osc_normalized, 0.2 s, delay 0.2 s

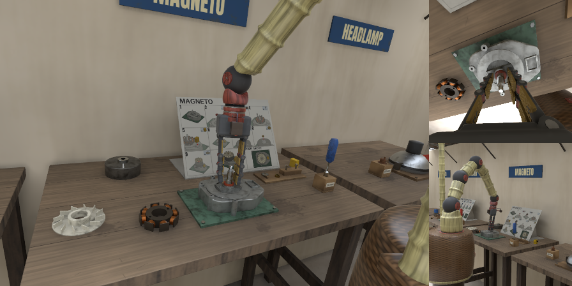R 408 395 86, -15 -1 -99, 8 -100 0, 35. Base. Camera -292 526 405, 95 -10 -30, -8 -99 10

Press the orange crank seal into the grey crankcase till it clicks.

[-0.010, 0.000, 0.007, 0.012, -0.068, 0.000, 0.46, 0.000, 0.000, 0.000]
